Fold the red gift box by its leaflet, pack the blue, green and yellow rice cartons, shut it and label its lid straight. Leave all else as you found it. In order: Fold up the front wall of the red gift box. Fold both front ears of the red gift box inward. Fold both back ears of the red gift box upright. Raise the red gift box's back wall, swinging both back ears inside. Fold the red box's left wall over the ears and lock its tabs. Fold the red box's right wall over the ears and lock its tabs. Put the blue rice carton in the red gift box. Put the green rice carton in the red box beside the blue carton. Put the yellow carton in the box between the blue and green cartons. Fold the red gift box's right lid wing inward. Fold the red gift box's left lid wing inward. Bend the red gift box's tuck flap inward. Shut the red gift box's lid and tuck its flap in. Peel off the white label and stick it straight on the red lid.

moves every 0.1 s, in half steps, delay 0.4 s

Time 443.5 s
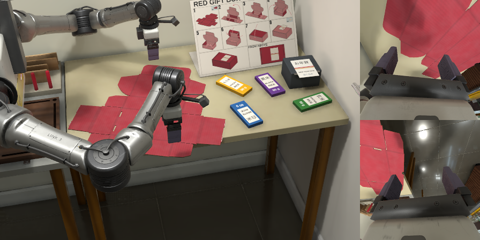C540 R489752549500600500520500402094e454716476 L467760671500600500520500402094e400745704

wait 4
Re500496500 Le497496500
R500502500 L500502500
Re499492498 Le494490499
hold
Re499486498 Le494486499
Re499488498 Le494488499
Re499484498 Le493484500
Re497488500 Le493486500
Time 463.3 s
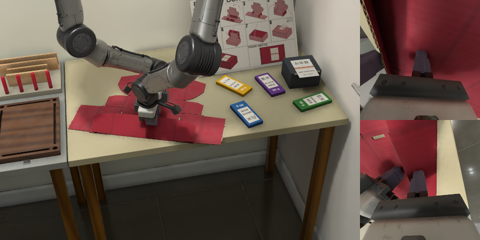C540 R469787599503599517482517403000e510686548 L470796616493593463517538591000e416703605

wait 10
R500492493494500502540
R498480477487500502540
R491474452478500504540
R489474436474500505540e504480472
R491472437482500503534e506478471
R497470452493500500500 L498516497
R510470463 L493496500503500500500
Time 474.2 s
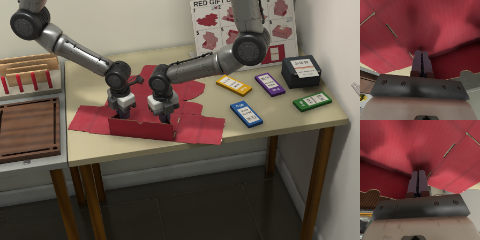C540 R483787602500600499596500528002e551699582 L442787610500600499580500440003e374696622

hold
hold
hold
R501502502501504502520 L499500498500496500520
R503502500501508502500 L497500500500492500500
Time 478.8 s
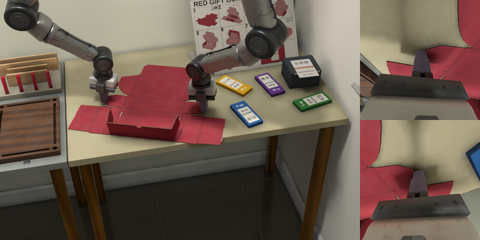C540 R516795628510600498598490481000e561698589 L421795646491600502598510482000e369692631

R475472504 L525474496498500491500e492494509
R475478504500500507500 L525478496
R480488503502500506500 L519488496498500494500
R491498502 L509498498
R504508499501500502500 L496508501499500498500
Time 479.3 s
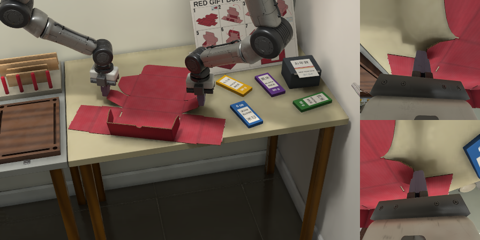C540 R513788628505600499598495481000e564696587 L424788645495600501598506482000e365690632

R515520496499500498500 L485518504501500502500
R526538495499500496500e498502511 L474536505502500506500
R528550494498500494500 L469550505500500507500
R519546496499500496500 L481546504501500504500
R506530498500500497500 L494532502
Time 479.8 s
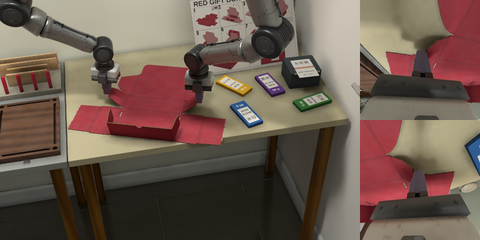C540 R512786628504600499598496481000e565696587 L425786645496600501598504481000e364689632

R500516500 L499516498
hold
R501500502
hold
hold
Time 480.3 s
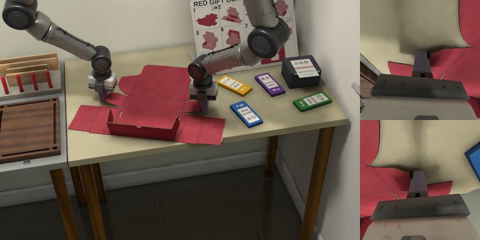C540 R517796627507600499598492481000e562697589 L420796646493600502598507481000e368691632

hold
R494500499 L506500501
R488500501 L512500499
R486492501500500503500 L513492498
R487482502 L512484496499500498500
R482472503502500506500 L518474497498500494500
R476468505500500507500 L524468495498500491500
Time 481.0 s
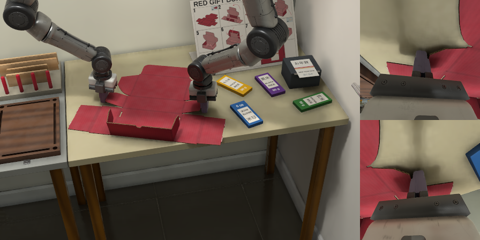C540 R516796628508600499598492481000e562697589 L421796646493600502598507481000e368692632

R471466504502500509500 L531464495498500491500
R465466506502500509500 L535466494498500491500
R460470507 L540470493e502502506
R456474508501500504500 L544474492e510506507
R452482509 L547480493500500497500
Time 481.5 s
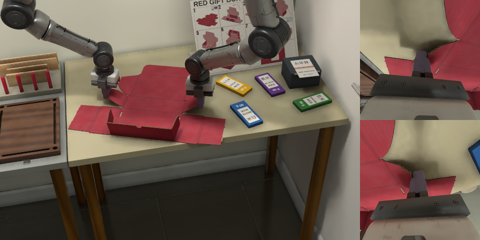C540 R512790628504600499598496481000e563697588 L425790645496600501598504481000e367691631

R453488507 L550488490
R453496507501500502500e470510513 L546498491499500498500
R459502508501500504500 L541504492499500496500
R462510509500500507500 L538510494500500493500
R463516507502500509500 L534514492498500491500
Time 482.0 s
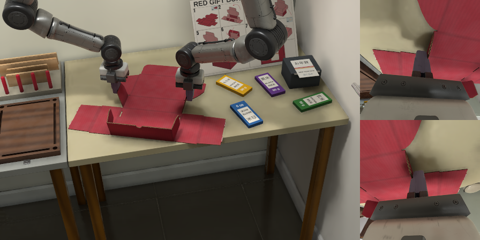C540 R502784630500600500598500481000e560698588 L436784643500600500598500481000e368691632

R466520505502500509500 L534520492498500491500
R469524505502500509500 L532524493498500491500
R474530505502500509500 L528530494498500491500
R478532504502500509500 L520532497498500491500
R485530504502500509500 L516532498498500491500
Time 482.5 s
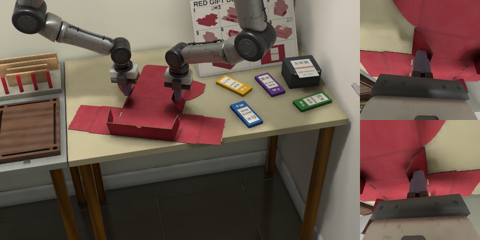C540 R491786633494600501598506481000e552701591 L447786641506600499598494481000e376695631

R491526502502500506500 L510526500498500494500
R496516501 L504516499499500496500
hold
hold
L500500500
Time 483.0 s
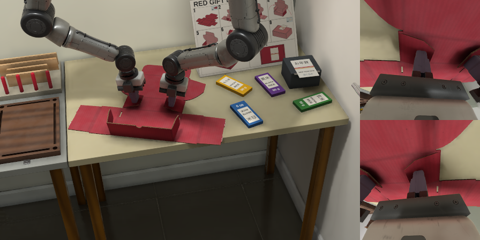C540 R485794633487599502597513481000e546702593 L452794640513599498597487481000e382698630

hold
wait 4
R502498499 L498498501
R507484500499500498500 L494482502501500504500
R516466498498500494500 L485466504502500509500e477492510
R526456495499500488500 L471456504501500512500
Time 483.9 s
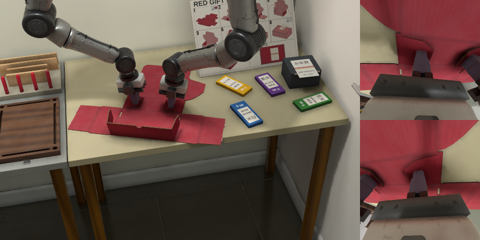C540 R485794633487599503597513482000e546702593 L452795640514599498597486481000e383698630

R537456493498500487500 L460456507502500513500
R544466489498500487500e537488493 L453466507502500513500
R548472491498500487500 L453474507501500512500
R542462493498500491500 L459462508502500509500
R532450493 L465448506
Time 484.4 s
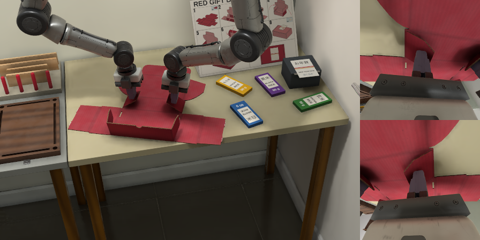C540 R489788633492600502598508481000e550701591 L448787641508600498598492481000e378696631

R521462494 L480462503
hold
hold
L500500500
hold
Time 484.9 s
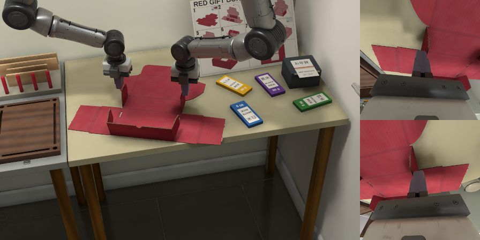C540 R500777631499600500598501481000e560698588 L437777643500600500598500481000e368691632

R494500499499500498540 L502500506
R477498492499500498540 L510504523
R452496486500500500540 L521510544
R426496475501500502540 L530516567e540512540
R412500468500500500540 L534522572e546514545
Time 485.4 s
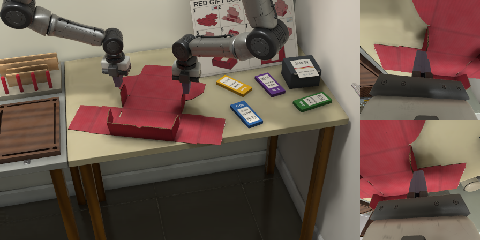C540 R500776631500600500598500481000e561697587 L437776643500600500598500481000e366690632

R413512463500500500540 L524536552
R422528458500500500540 L511546524
R436550451500500500540e438508494 L502544503
R446564451e440506500 L501530502
R451572451 L500514500
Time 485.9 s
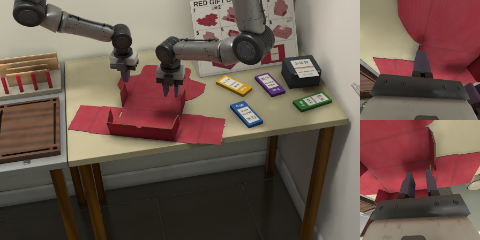C540 R482777625500600500598500481036e547701585 L444782658500600500598500481000e376693640

R457566455
R474548472
R491532492
R503526500 L501500502
R500522500
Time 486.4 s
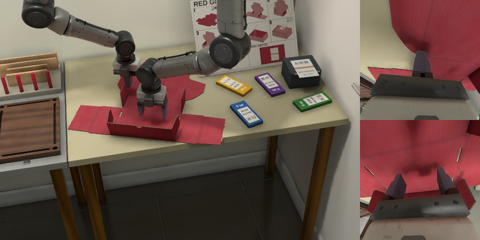C540 R469791613500600500598500481076e534702584 L444788658500600500598500481000e380695640

R500520500
hold
hold
hold
hold
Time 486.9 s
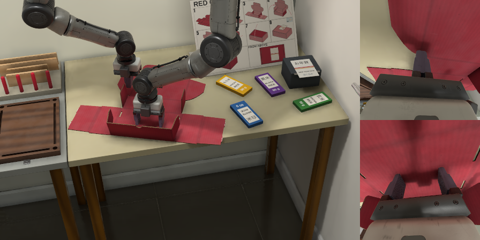C540 R466797611500600500598500481076e527702585 L445788658500600500598500481000e380695640

hold
L494498502
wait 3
L497498492
L494498485
L492496483
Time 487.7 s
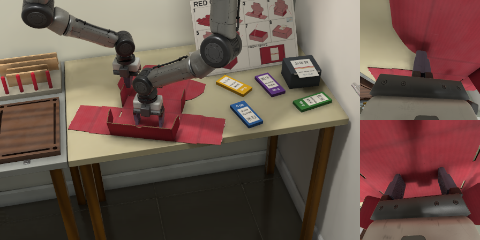C540 R466797611500600500598500481076e527703585 L444788658500600500598500481000e380695640

L495492486
L496486488
L494480482501500502500
L492476479509500498500
L491472472516500498500
L489472466519500498500
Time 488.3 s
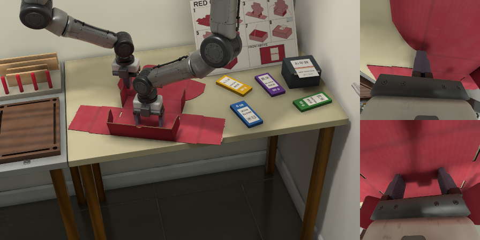C540 R466797611500600500598500481076e527703585 L444787655501600500598499481000e378695638

L490474463520500497500
L489478458519500496500
L489482456519500496500e477494462
L490486453520500497500e480496460
L489492451520500497500e484496455
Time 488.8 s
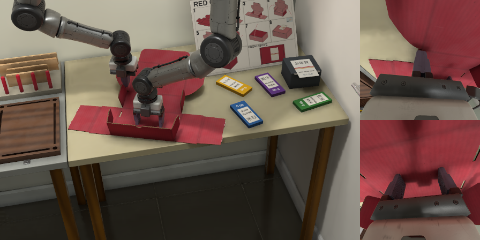C540 R466797611500600500598500481076e527703585 L443780650502599513598500481000e371693631

L487498450519498496500e489496451
L487502450519500496500e493496453
L489508451520500497500e497500455
L489512456520500497500
L491514464518500497500
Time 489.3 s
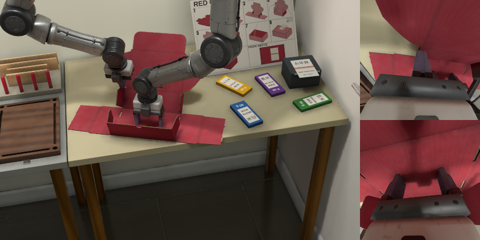C540 R466797611500600500598500481076e527703585 L441776642505595530598500481000e367692622

R500516500 L491516474513500498500
R500500497 L493512488
R501476494
R502438489e535492477 L498506504502500499500
R503410488e545490469
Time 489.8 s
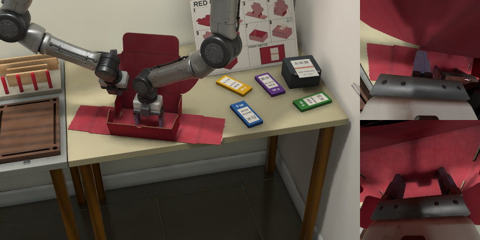C540 R466797611500600500598500481076e527703585 L439776630509588547598500481000e366692610

R506404485
R512410483
R539438479504500499500
R565466474506500498500
R589490469508500497500e583474471 L500508503
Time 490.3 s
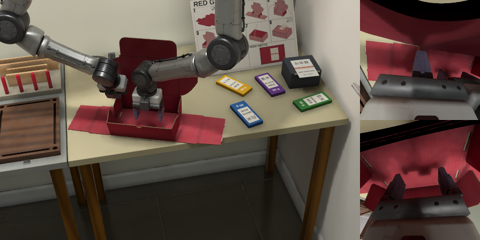C540 R466783609500600500598500481076e535701578 L438776629510587549598500481000e366691609

R592498469510500497500e585470477
R578502474509500498500
R556502481506500498500
R531502492
hold
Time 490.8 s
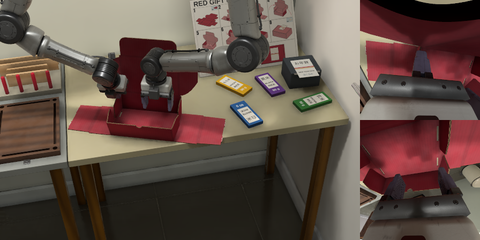C540 R481772602501600505598500481076e553695570 L438776629510587549598500481000e366691609

hold
hold
R500514500500500500460 L497508500
R500530500500500500460 L495508494
R500548497500500500460
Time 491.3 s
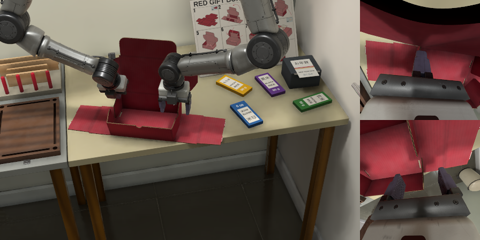C540 R491772599502600508598500481076e559692567 L438777629510587549598500481000e366691609

R499560498500500500463 L496506498
R499568498
R500566500e476516521
R501550504
R502532513
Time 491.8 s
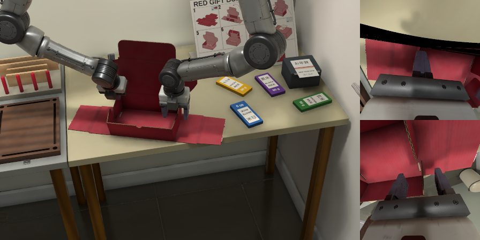C540 R491781598502600508598500481053e556694569 L438777627510587549598500481000e366691609

R502518519
R503512520
R502512519
R502512519
R502508513
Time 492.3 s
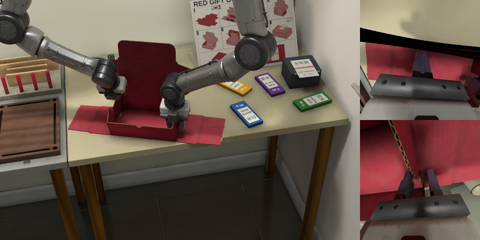C540 R491792600502600509598500481034e551697573 L438777627510587549598500481000e366691609

R501504504
hold
hold
R499502498501500502466
hold
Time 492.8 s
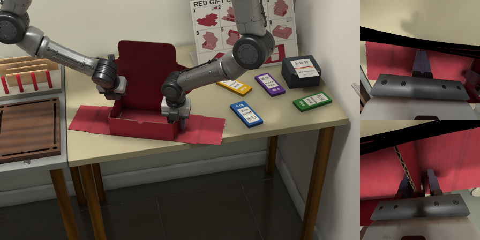C540 R491794605502600508598500481034e550698576 L438777627510587549598500481000e366691609

hold
hold
hold
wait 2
R500502497
hold
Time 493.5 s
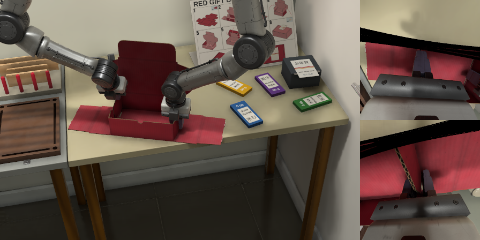C540 R491794605501600508598501481015e550698576 L438777627510587549598500481000e366691609

hold
L498504501500500500540
L498498501500500500540
L496480501500500500540
L487462500498500501540
L453462497488502497540
L418476496477502492537e418444534
L392488498468504491500e407428546
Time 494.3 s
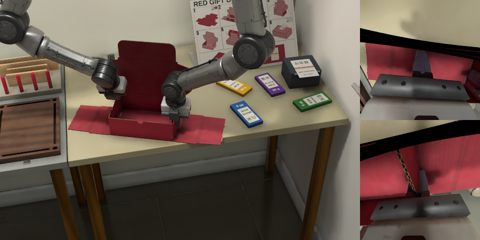C540 R491794605502600508598500481003e550698576 L438777628510587549598500481001e366691609

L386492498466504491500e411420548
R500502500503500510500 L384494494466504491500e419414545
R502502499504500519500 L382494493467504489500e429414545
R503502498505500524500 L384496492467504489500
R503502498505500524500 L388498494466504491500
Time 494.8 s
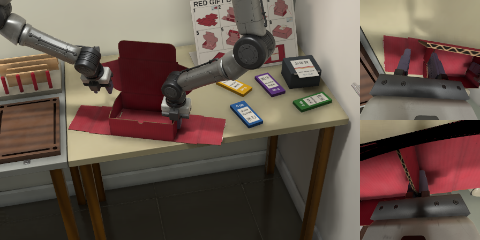C540 R491794604502600508598500481003e551698576 L420769627515593533598492480051e346676617

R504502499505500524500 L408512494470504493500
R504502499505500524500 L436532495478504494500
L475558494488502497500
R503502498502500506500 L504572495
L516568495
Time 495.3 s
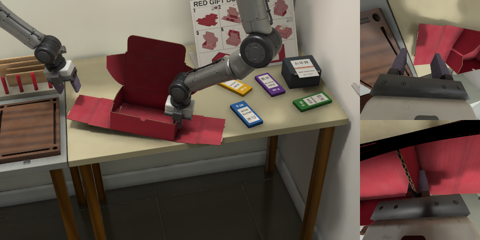C540 R492794604487599511597515481004e556696575 L393768625523597506596479481056e333659626

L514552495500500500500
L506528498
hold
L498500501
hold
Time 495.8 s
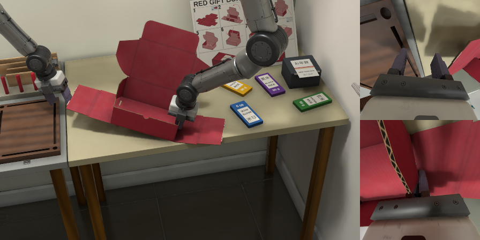C540 R492794604477596513595525482003e560695575 L387782624525597496595474482056e337665630

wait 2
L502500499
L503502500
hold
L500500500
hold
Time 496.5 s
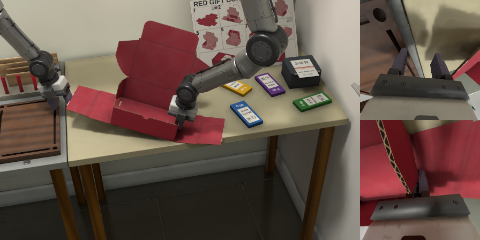C540 R492794604477596513595525482003e560695575 L388785624526597496595474482056e339668629

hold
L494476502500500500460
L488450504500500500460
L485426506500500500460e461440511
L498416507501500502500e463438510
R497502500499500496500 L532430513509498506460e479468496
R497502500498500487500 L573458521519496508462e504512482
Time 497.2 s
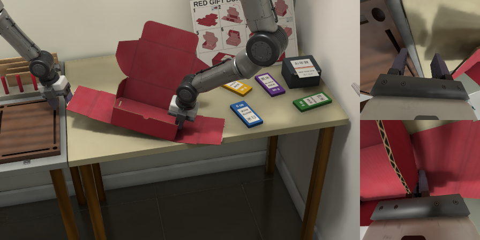C540 R492794604477596513595525482003e559695575 L388784624526597496595474482056e339667629

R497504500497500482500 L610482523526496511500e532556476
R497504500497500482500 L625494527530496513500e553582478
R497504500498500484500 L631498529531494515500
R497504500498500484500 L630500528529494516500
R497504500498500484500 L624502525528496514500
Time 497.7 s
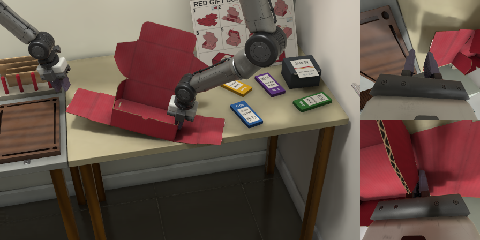C540 R492794604483598512596519482003e557696575 L395767628521598504596480482015e334661628

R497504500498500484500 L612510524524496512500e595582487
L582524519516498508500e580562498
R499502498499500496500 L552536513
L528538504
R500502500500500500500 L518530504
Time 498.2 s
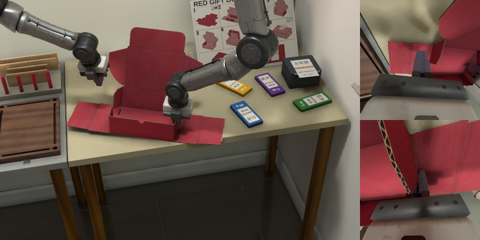C540 R491794604497599510598505482003e552697575 L425766634509596528598495482000e351681623

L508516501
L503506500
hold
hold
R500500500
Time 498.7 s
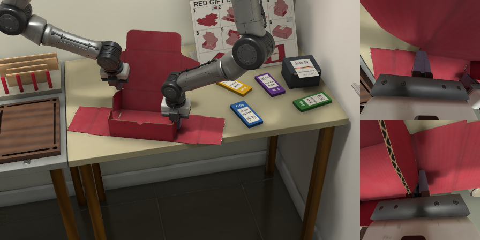C540 R491794604502600509598500482003e550698575 L440775637506594535599500483000e366691622

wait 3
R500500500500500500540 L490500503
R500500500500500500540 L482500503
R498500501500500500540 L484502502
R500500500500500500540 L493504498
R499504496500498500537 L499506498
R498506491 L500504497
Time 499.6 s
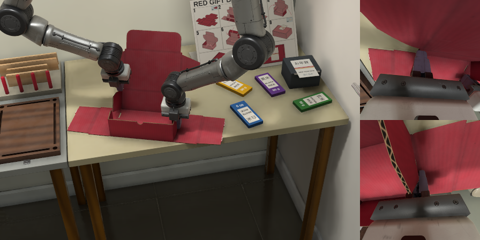C540 R491794604502600509598500482003e550698575 L439775637506594534599500483000e365691622

R498510494498498501500 L498506494
R499512496 L499506488504500499500
L497508482507500500500
R503514498 L496508475509500498500
L497510472512500499500
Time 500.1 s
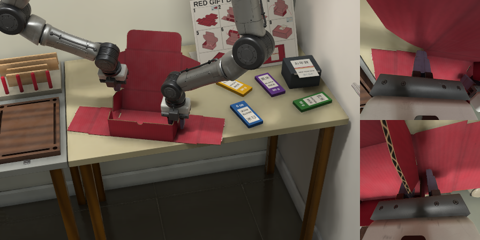C540 R491794604501600509598500482038e550698575 L437775637506594534599500483000e364690622

R502508493 L499512468513500498500
L501514467513500498500
L499518461512500499500
L496522461507500500500
L499520478
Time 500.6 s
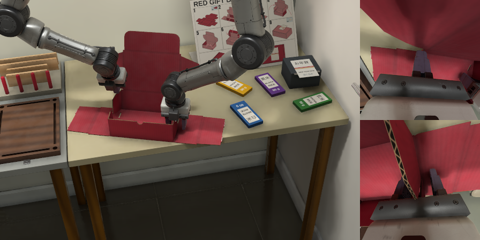C540 R491795605501600508599501483044e550698576 L437775633507590542599500483000e364691616

R502502496 L502514499503500500500
R502500496502500499500
R502502499493500500500 L501510504
R501506502487500502500
R501506504488500501500
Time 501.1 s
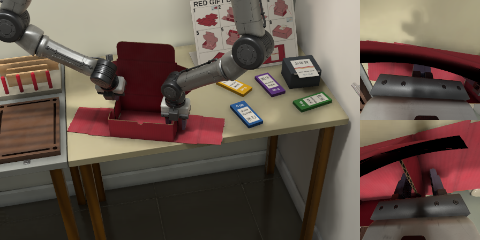C540 R491795604501600507599501483044e550698576 L437777626509587549599500483000e365691611

hold
hold
R502502503
R502502503500500500460
R502502503500498500460
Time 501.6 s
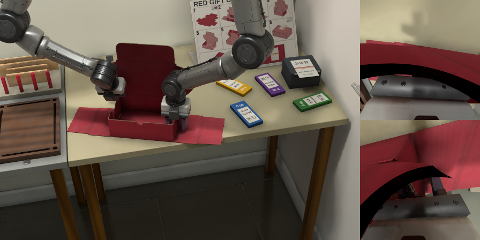C540 R491795604500600500599500483044e550699578 L437777626508587549599500483000e366691611

R504502502500498500460
hold
R504502502500500500460
hold
R503504500
hold
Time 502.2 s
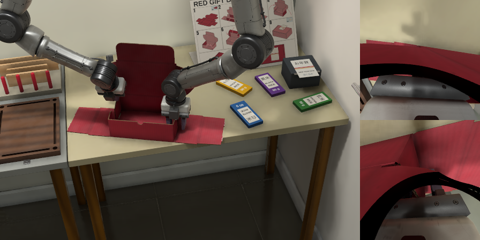C540 R491795604500600500599500484035e550699578 L437777626509587549599500483000e366691611

R501508502
R501512502
R501514502
R501516502
hold
